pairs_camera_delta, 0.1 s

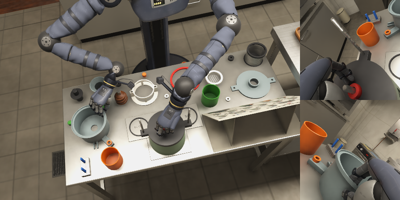R -224 63 1251, -14 74 66, -54 50 -67, 0, tips 17 39 123, 22 54 125, 7 49 124, -13 50 123, -27 61 109. L 65 109 1105, 9 46 88, 63 -71 31, 38, tips 15 -20 124, 23 -73 125, 6 -73 125, -10 -40 66, -21 -39 60. Base. Camera 1178, -9 -47 -88

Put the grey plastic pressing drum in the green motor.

R: position x=-3 y=-15 z=-29 rotation rx=-0.5 ry=-1.2 rz=-1.4 thumb thumb_x=+4 thumb_y=+38 thumb_z=-23 index index_x=-3 index_y=-22 index_z=-12 middle middle_x=-2 middle_y=-9 middle_z=-5 ring ring_x=+2 ring_y=-9 ring_z=-5 little little_x=+1 little_y=-1 little_z=+0 | L: position x=-2 y=-12 z=-23 rotation rx=-0.1 ry=+0.0 rz=+0.0 grip=+1 thumb thumb_x=+0 thumb_y=+1 thumb_z=+0 index index_x=+1 index_y=+0 index_z=+0 middle middle_x=+0 middle_y=+0 middle_z=+0 ring ring_x=+0 ring_y=+0 ring_z=-1 little little_x=-1 little_y=+0 little_z=-1 | base forward=+0 left=+0 turn_left=+0.0
